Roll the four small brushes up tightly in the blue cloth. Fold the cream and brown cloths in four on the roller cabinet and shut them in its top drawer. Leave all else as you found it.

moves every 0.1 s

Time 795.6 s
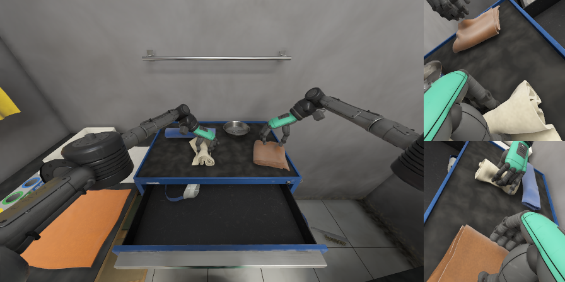C538 R567596370498600492403500525049t515515624i521579625m504579625r488580621l472582609e596544290 L494614374501600492400500490024t515488624i521450626m504449625r487450622l472396602e444553302 E500536

Lm500504500
Lt500494500i500502499m500499500
Lt501484499i499507498m500501499
Lt501474496i499512495m500504498l500501500
Lt502468493i498515493m500506497l500501501
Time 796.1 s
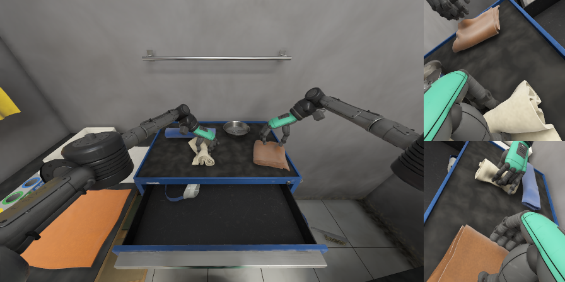C538 R567596370498600492403500525049t515515624i521579625m504579625r488580621l472582609e596544290 L494614374501600492400500490020t515485624i521451625m504450625r487452622l472396602e444553302 E500536

Lt502470493m501507497
L499504500t502470493i497515493m501507497
hold
Lm500508497
hold
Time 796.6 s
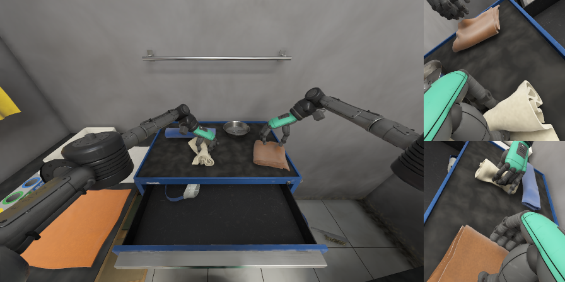C538 R567596371498600492403500525049t515515624i521579625m504579625r488580621l472582609e596544290 L494614374501600492400500490016t515483624i521452625m504452625r487452622l472397603e444553302 E500536

Lt502470493
hold
hold
Lt502470492m501508496
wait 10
L500503500
hold
L499504500
hold
hold
hold
